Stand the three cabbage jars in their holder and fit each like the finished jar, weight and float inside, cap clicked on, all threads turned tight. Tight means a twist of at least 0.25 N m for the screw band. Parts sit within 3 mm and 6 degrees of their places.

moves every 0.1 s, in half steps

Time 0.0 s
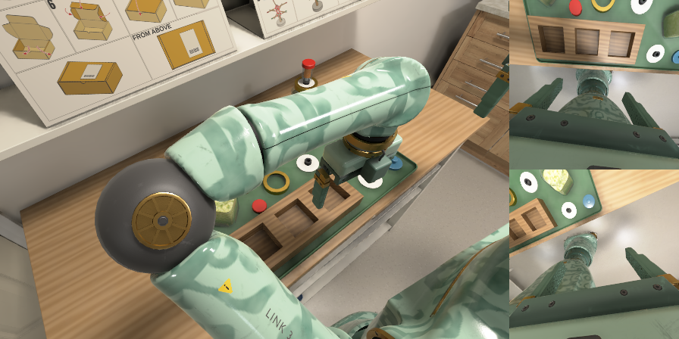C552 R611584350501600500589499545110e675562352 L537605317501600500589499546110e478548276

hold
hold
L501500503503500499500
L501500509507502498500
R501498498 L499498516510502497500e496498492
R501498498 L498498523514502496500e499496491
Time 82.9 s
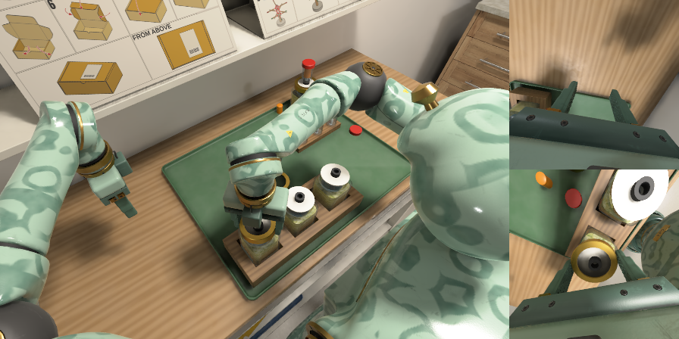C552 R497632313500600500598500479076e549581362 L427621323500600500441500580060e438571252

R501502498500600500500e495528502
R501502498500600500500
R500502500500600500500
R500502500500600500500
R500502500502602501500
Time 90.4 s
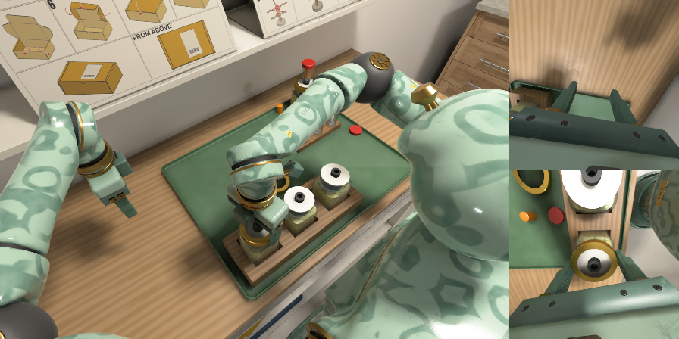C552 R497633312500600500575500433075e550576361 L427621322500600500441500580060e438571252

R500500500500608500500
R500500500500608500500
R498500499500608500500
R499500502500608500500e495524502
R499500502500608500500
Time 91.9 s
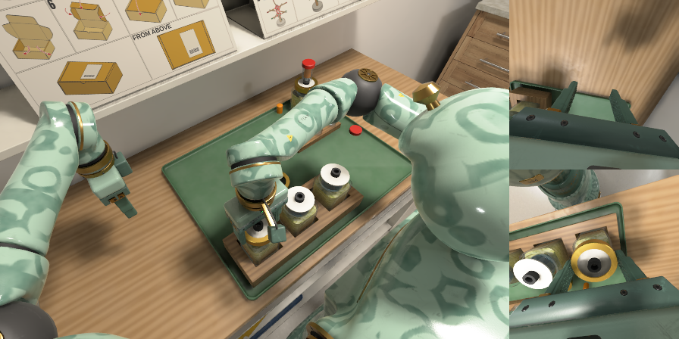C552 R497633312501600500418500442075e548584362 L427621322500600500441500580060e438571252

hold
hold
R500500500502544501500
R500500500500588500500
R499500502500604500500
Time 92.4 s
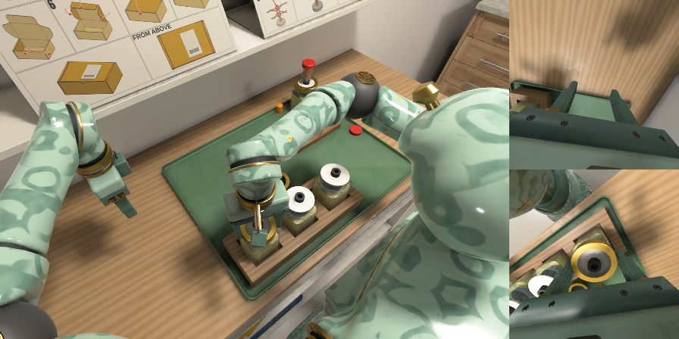C552 R497633312501600500402501481075e548586362 L427621322500600500441500580060e438571252

R501500503500600500500e497532503
R500500500502570501500
R500500500502538501500
R500500500499514502500
R501500503499504502500
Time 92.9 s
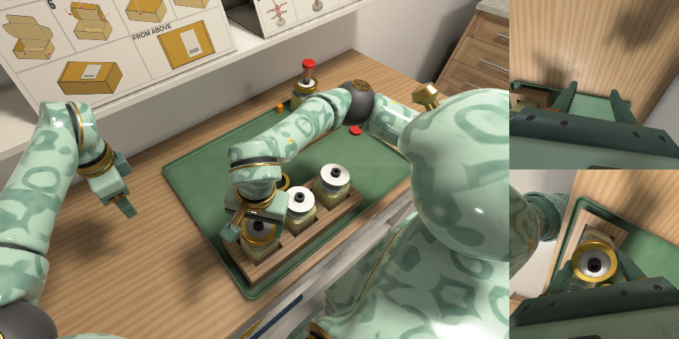C552 R497634312500600500403500526075e547591362 L427621322500600500441500580060e438571252

hold
hold
R500500500500510500500
R500500500500520500500
R500500500500514500500
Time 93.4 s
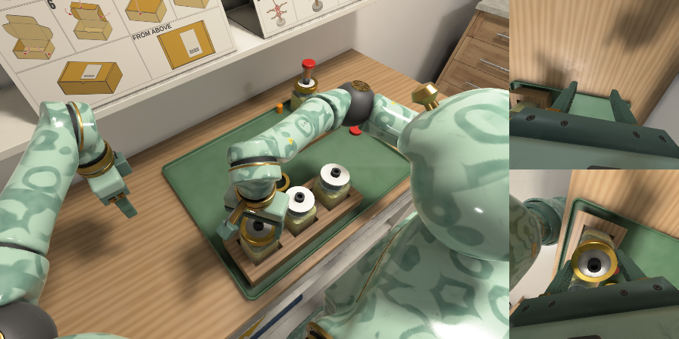C552 R497633312500600500406501535075e547591362 L427621322500600500441500580060e438571252

hold
hold
R501500503500500500514
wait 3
R500500500
hold
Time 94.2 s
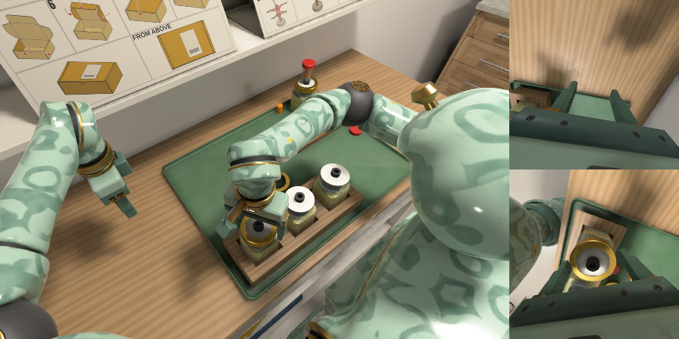C552 R497634313501600500407501536089e547591363 L427621323500600500441500580060e438571252

R501500498499492502500
R503498499499454502500
R503498499500416500500
R501498498502398501500
R501500498500396500500
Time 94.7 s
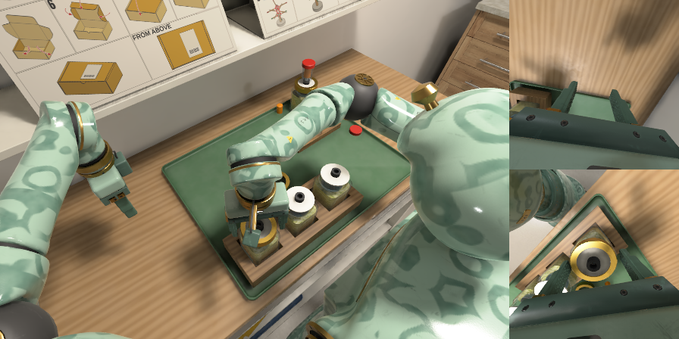C552 R497634312500600500403500475089e548587363 L426621323500600500441500580060e438571252

R502500501500392500500
R502498501499392502500
R500498500499396502500
R501498498500396500500e503488499
R501498498500394500500
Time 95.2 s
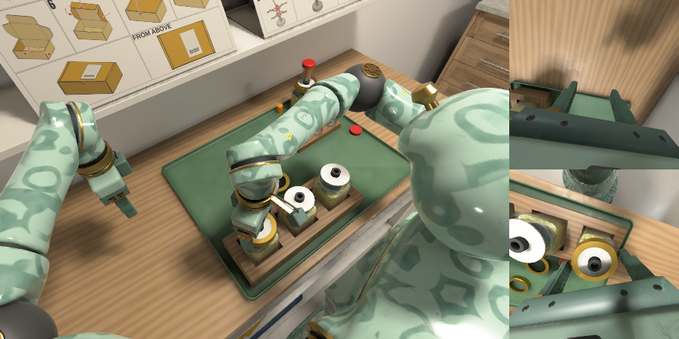C552 R497634312501600500469500405089e549581362 L427621322500600500441500580060e438571252

R500500500499400502500
R502500501499438502500
R502498501500478500500
hold
R501500498500502500460
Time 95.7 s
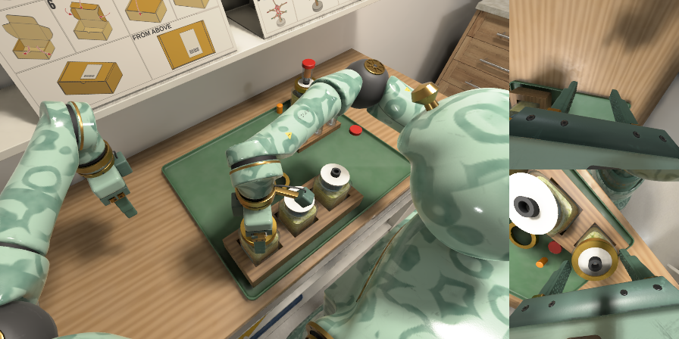C552 R497634313500600500507500400089e549579362 L426621323500600500441500580060e438571252

R501500498500502500460
R501498498500500500460
R500498500500500500490
R502498501500508500490
R502498501500544500490
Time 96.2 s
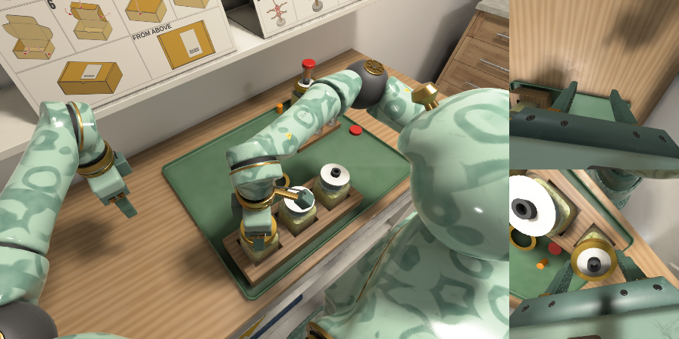C552 R497634312500600500500500400076e549579362 L426621322500600500441500580060e438571252

R502498501500584500500
R502498501500604500500
R502498501500606500500
R500498500500606500500e497524503
R500498500501600498500
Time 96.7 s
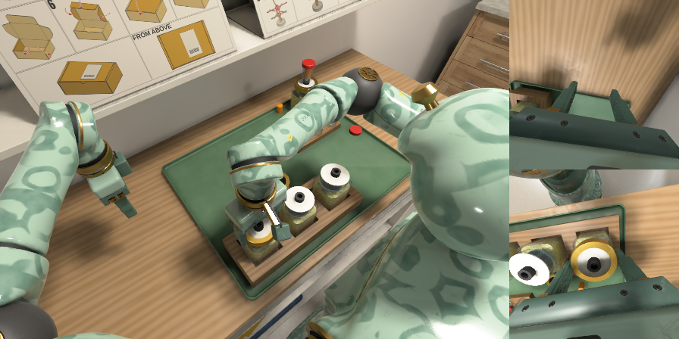C552 R497634312500600500424500435076e549584363 L426621322500600500441500580060e438571252

R500498500500570500500
R500498500500536500500
R500498500500516500500
hold
hold
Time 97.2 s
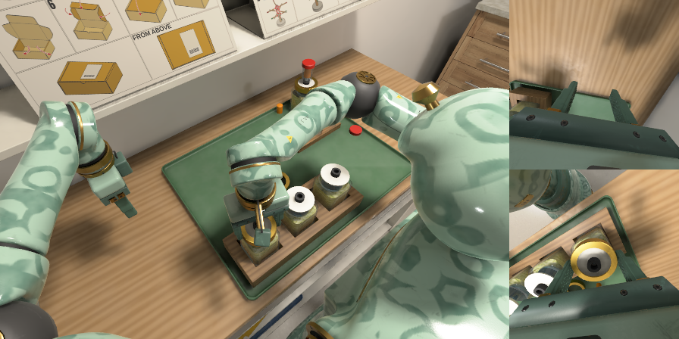C552 R497634312500600500406500466076e548586363 L427621323500600500441500580060e438571252

R501498498500510500500
R501498498500520500500
R500498500500514500500
hold
hold
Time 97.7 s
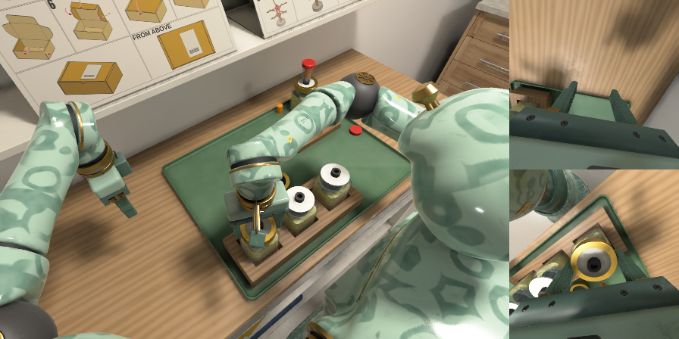C552 R497634312500600500403500474076e548586363 L427621322500600500441500580060e438571252

R502498501500544500500
R502498501500590500500
R500498500500606500500e496530501
R500498500500600500500
R500498500500570500500
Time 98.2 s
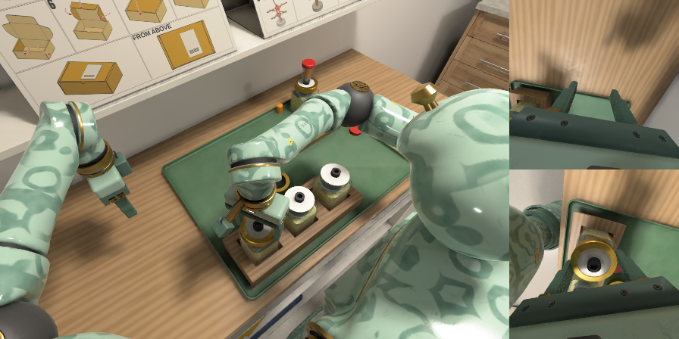C552 R497634312501600500413500549076e547592362 L427621323500600500441500580060e438571252

R500498500499536502500
R500498500499514502500
hold
hold
R500498500500512500500
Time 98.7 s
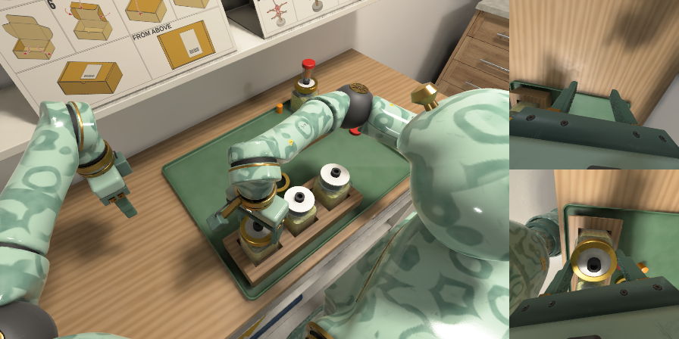C552 R497634312500600500419501559076e547593362 L427621322500600500441500580060e438571252

R500498500500520500500
R500498500499514502500
R500498500499506502500
hold
hold
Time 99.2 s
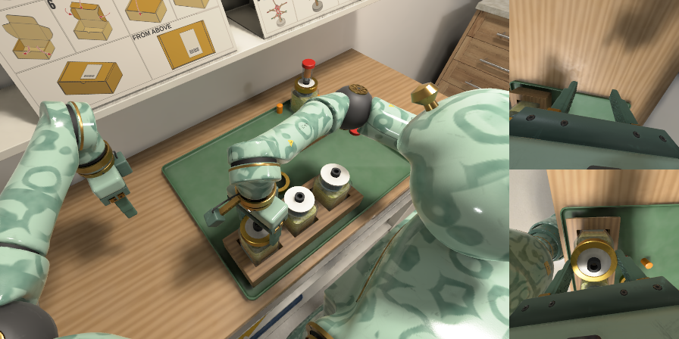C552 R497634312500600500425501566076e547594362 L427621322500600500441500580060e438571252

R500498500500500500513
hold
hold
hold
R503498499499476502500
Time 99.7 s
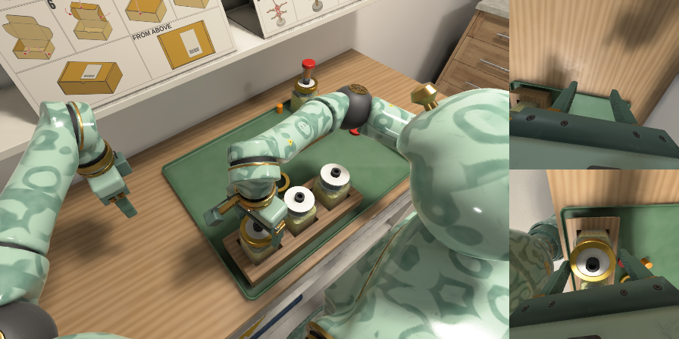C552 R497634312500600500424501565089e547593362 L427621323500600500441500580060e438571252

R503498499499432502500
R501500498502404501500
R501500498502394501500
R501498498500394500500
R502498501500394500500e506482502
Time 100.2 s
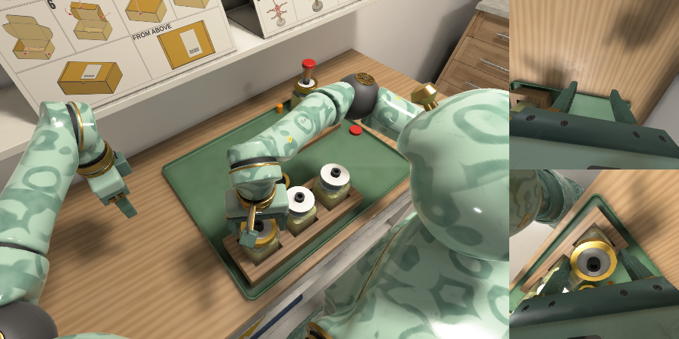C552 R497634312500600500402500480089e548587363 L426621322500600500441500580060e438571252

R502498501499394502500
R501498498499394502500
R500500500500394500500
R500500500500396500500
R500498500500420500500
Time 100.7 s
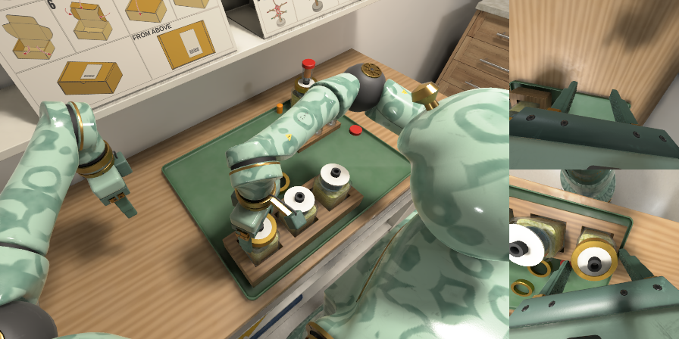C552 R497634312500600500462500407089e549581362 L426621323500600500441500580060e438571252

R501498498500460500500
hold
hold
R502498501500502500460
R502498501500500500460
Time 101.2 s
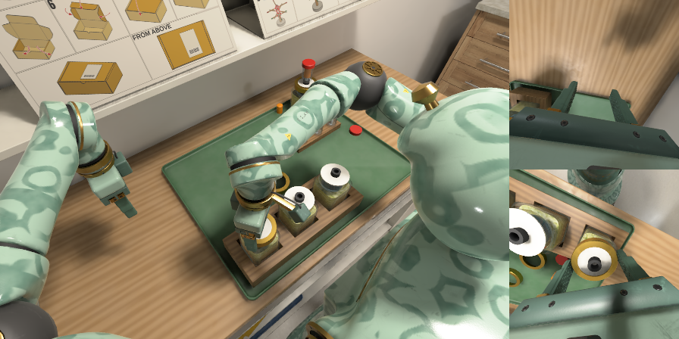C552 R497634312501600500471500404076e549580362 L426621323500600500441500580060e438571252

R500498500499500502460
R500500500500500500490
R500500500500524500490
R502500501500568500490e499516504
R502500501500596500500
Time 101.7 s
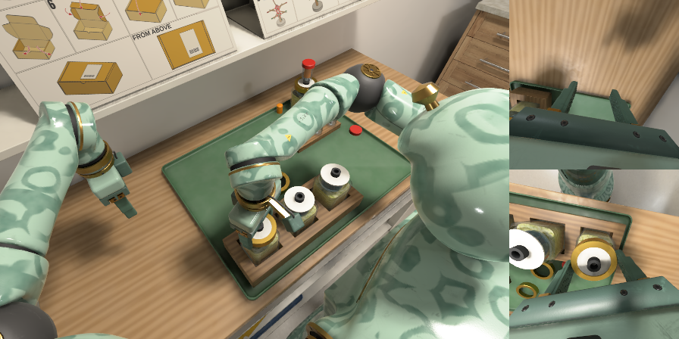C552 R497634312501600500442501419076e549582362 L426621322500600500441500580060e438571252

R502500501500604500500
R502500501500606500500e495528502
R502498501500604500500
R502500501500590500500
R503500499500558500500
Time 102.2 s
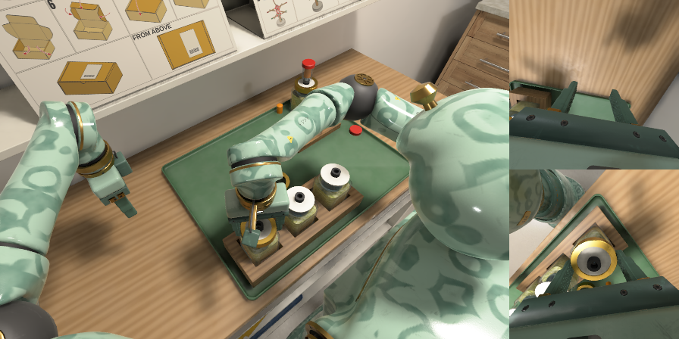C552 R497634312500600500400500490076e548588363 L426621323500600500441500580060e438571252

R500500500500532500500
hold
hold
hold
R500498500500506500513
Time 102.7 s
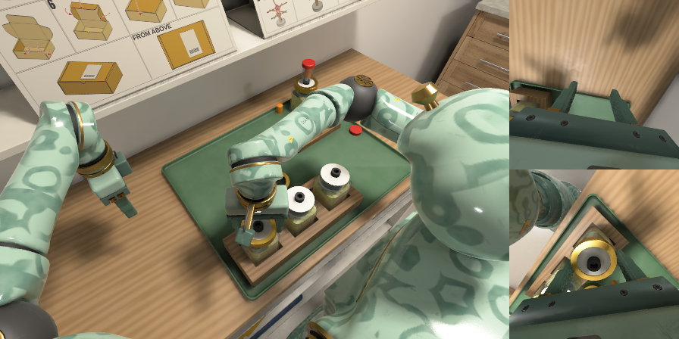C552 R497634312500600500400500498078e548588363 L427621323500600500441500580060e438571252

hold
hold
hold
R503500499500480500500
R503500499500442500500
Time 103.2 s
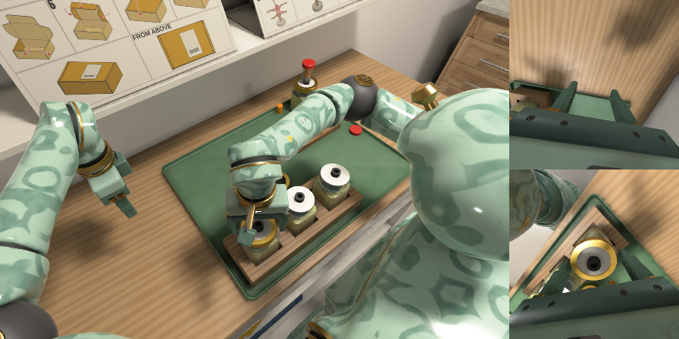C552 R497634312500600500401500489089e548588363 L427621323500600500441500580060e438571252

R500500500502416501500
R500498500502406501500
R501498498500406500500
R501498498499406502500
R500498500499406502500e504490501
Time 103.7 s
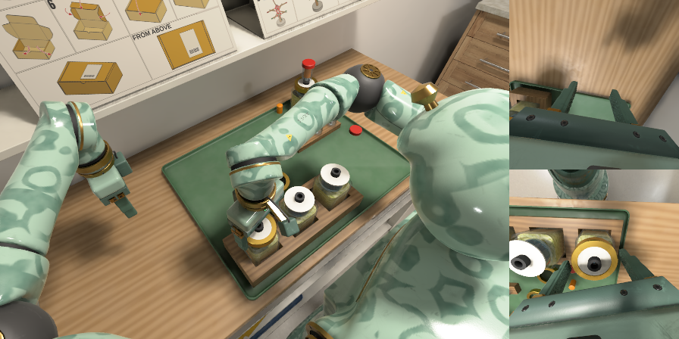C552 R497634312500600500438500422089e549582362 L426621322500600500441500580060e438571252

R502500501500408500500
R503500499500408500500
R501498498500408500500
R500498500500408500500
R500498500500406500500
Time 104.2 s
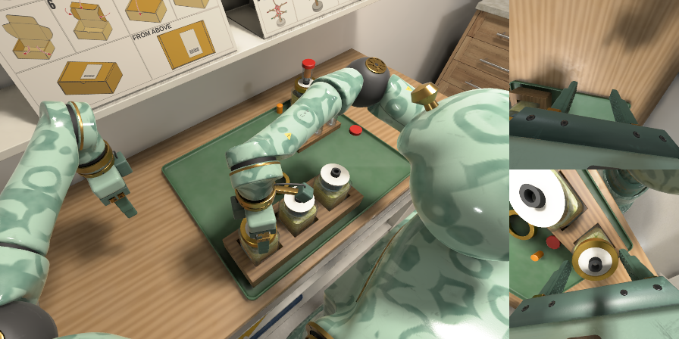C552 R497634312500600500521500402089e549578362 L427621322500600500441500580060e438571252

R505482504500426500500
R511450510500458500500
R520440534500476500506
R527456569501472498500
R529476595501466496500
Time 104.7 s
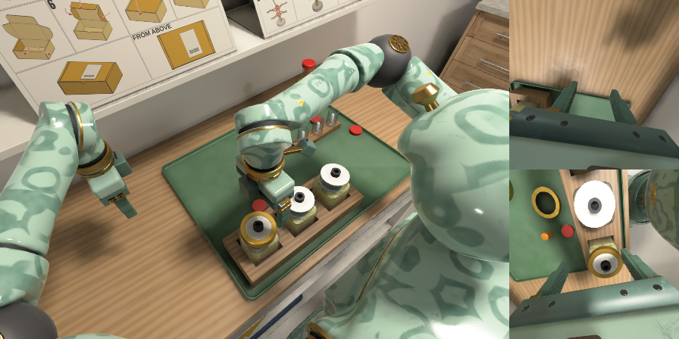C552 R500624321501600501562500421095e557569365 L427621322500600500441500580060e438571252

R523488605503464497500
R519500604503462497500
R518510601505462498500
R516520601505462498500
R512530599505462498500
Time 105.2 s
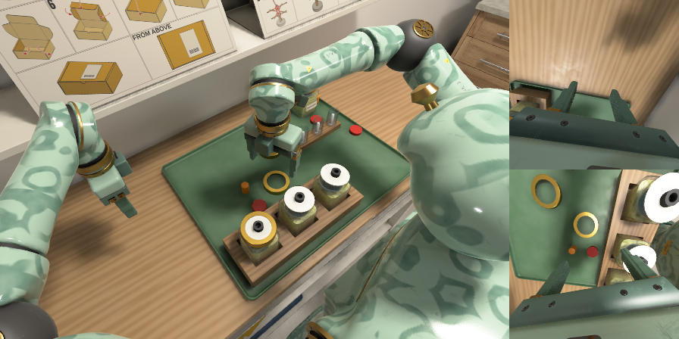C552 R506626352503600504587500451095e571568376 L427621323500600500441500580060e438571252

R508542598504462499500
R507550596504462499500
R504554592504464499500
R501556589506464500500
R499560589506462500500
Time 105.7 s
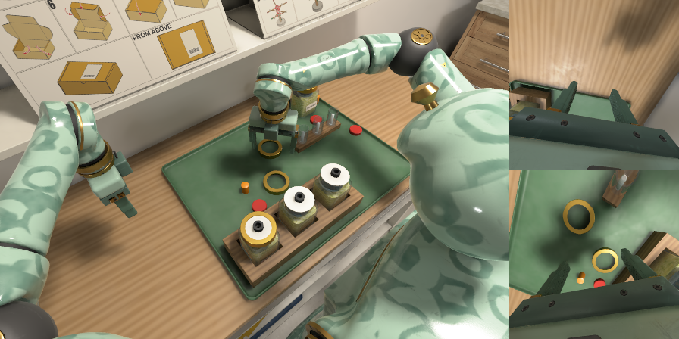C552 R507641377501600509599500484095e578575382 L427621323500600500441500580060e438571252

R498562584504462499500
R494560578504466499500
R492552565506470502500
R494536542504478501500
R497516520
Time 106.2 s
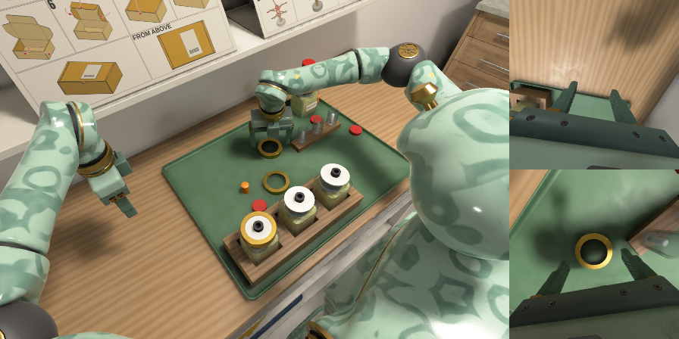C552 R506654394499599511599500511095e578584385 L427621323500600500441500580060e438571252

R499502504502498501500
hold
hold
hold
R501520503
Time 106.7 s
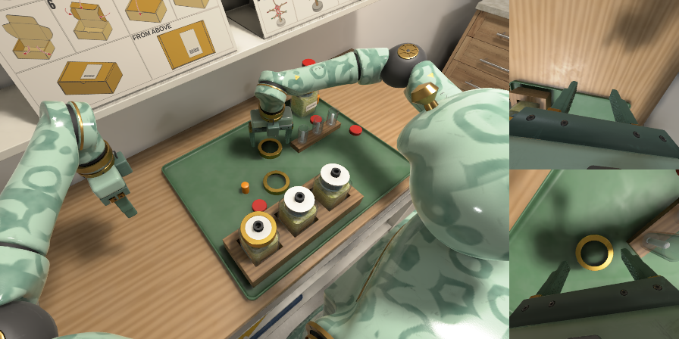C552 R506655395499599512599500511095e578584384 L427621323500600500441500580060e438571252

R501540504500500500490
R501540504
R501528504
R499512502
R501504498
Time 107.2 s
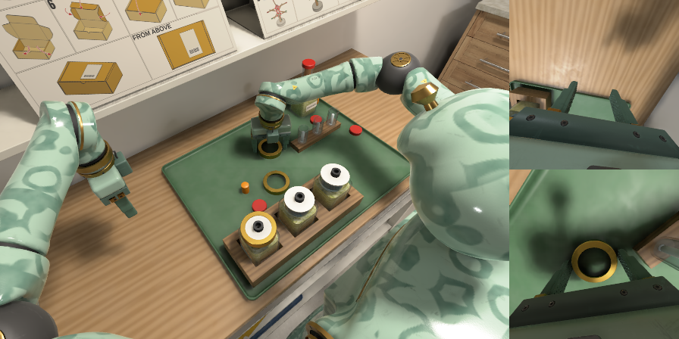C552 R506663396499599512599500511085e577589385 L427621323500600500441500580060e438571252

hold
R501498498500500500460
R500498500500500500460
R500498500500500500460
hold
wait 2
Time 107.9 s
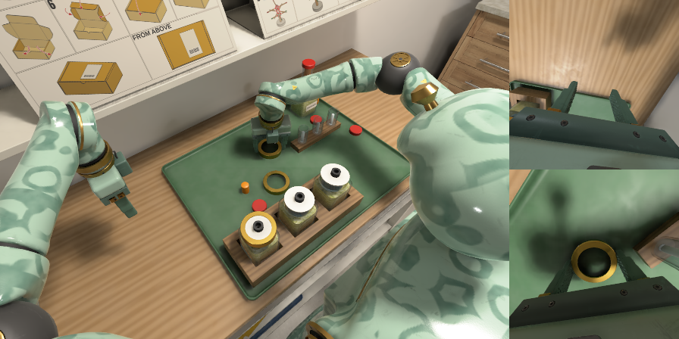C552 R506663396499599512599500511076e577589385 L427621323500600500441500580060e438571252

R503498499500500500490
R503498499500500500490
R501496496500500500490
R507476479
R514452458
R519438439
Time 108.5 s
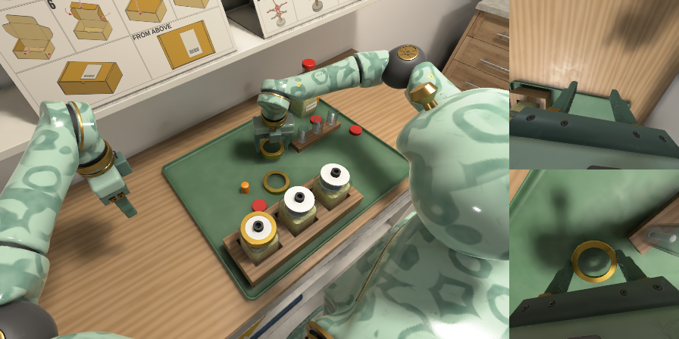C552 R508656390498599512599500511076e579585385 L426621323500600500441500580060e438571252

R524436426e521466501
R525438422e518464498
R524440419
R522440419
R520438418
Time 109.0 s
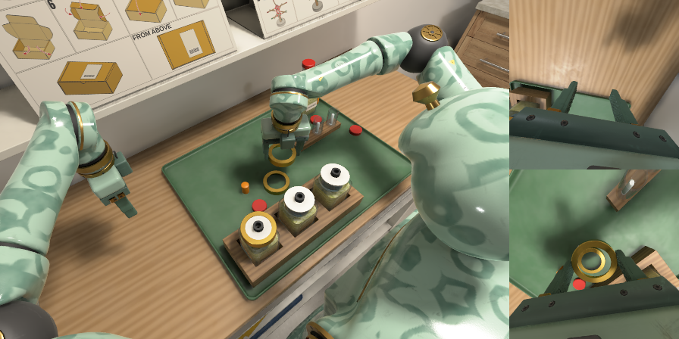C552 R513641371498599512599500511076e583574384 L427621323500600500441500580060e438571252

R518440417
R514440416
R514442412
R514448410
R513462407
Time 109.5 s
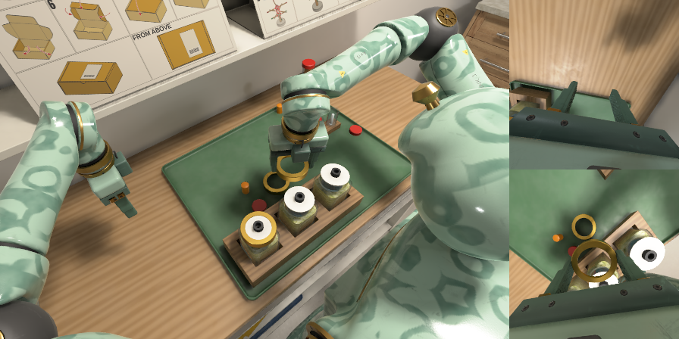C552 R517624345498599512599500511076e580564378 L427621323500600500441500580060e438571252

R513478407
R515500420
R514516441
R510516465
R505508487
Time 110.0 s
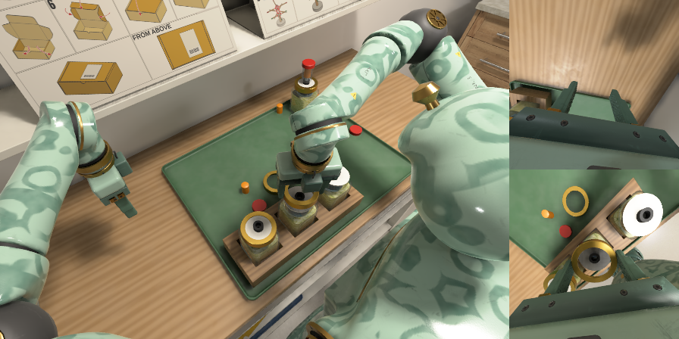C552 R520625330498599512599500511076e572563374 L427621323500600500441500580060e438571252

R501502496
R501500498
hold
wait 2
R499512502
R499528504
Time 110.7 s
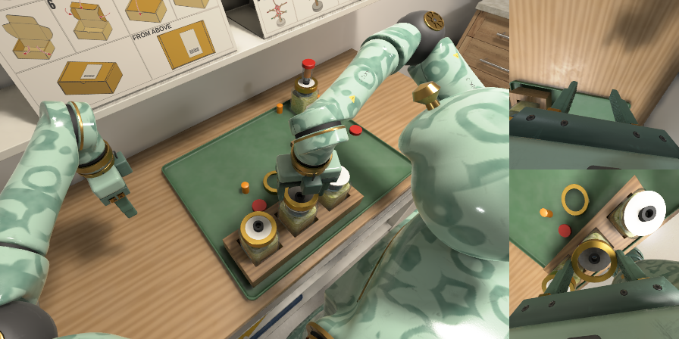C552 R520628330499599512599500511076e572564374 L427621322500600500441500580060e438571252

R499534502
R500530500
R503516499
hold
hold
R502504501500500500513
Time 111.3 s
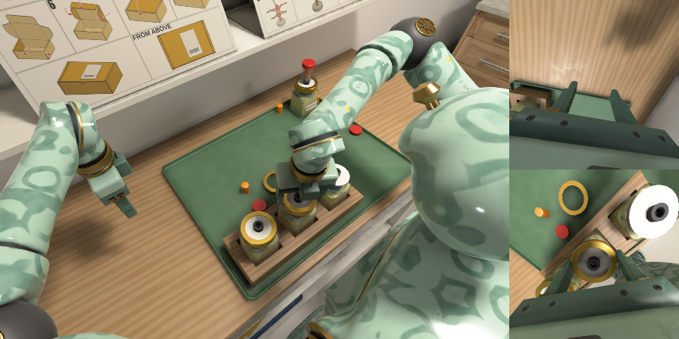C552 R520632330498599512599500511076e571567375 L426621323500600500441500580060e438571252

hold
hold
R501498498
R501498498498500499500
R501496498488500498500
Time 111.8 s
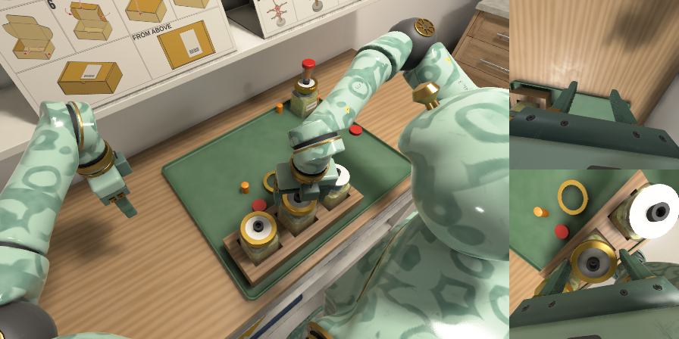C552 R520633330499599511599500511089e571567375 L427621322500600500441500580060e438571252

R501496498477500498500
R503496499482500498500
R503498499
hold
R501500498502500501460
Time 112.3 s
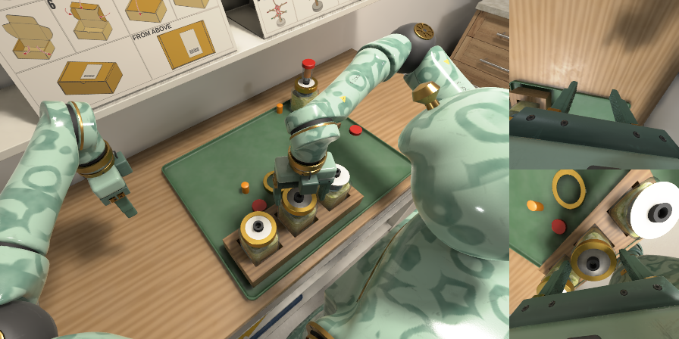C552 R520632329500600500599500511089e573571378 L427621322500600500441500580060e438571252

R500500500500500500460
R502498501500500500460
R502498501500500500490
R502498501500506500490
R503500499500542500490
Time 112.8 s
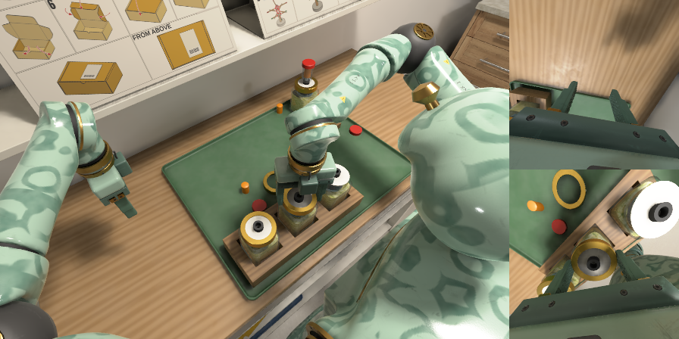C552 R520632329500600500600500510076e573571378 L426621322500600500441500580060e438571252

R503500499500582500500
R503500499500600500500e495516502
R502500501500602500500
R502500501500602500500
R500500500500602500500
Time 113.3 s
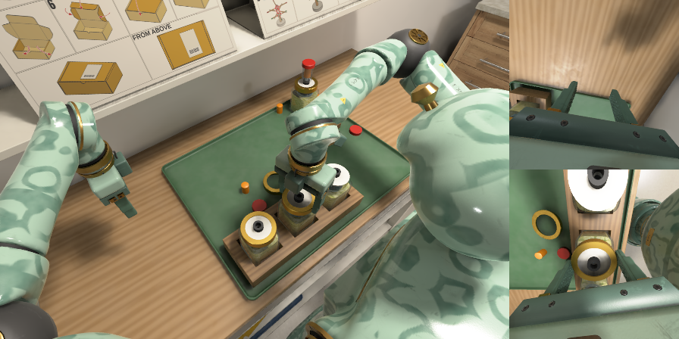C552 R520632329500600500571500430076e573574379 L426621322500600500441500580060e438571252

R500500500500604500500
R500500500500604500500e494524504
R502500501500604500500
R502500501500602500500
R502500501500602500500
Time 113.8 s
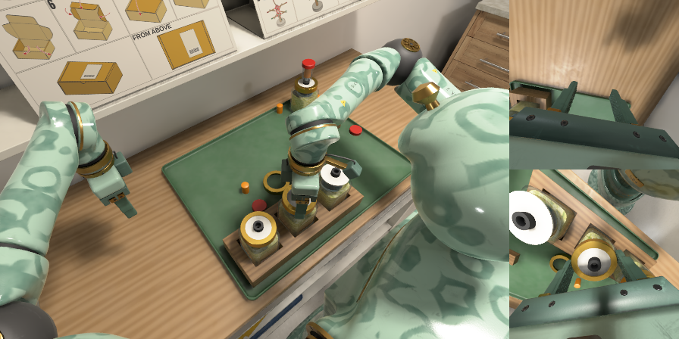C552 R520633329500600500491500400076e571580380 L426621322500600500441500580060e438571252

R500500500500602500500
R500500500500604500500
R502500501500604500500
R502500501500604500500
R502500501500602500500e493530502
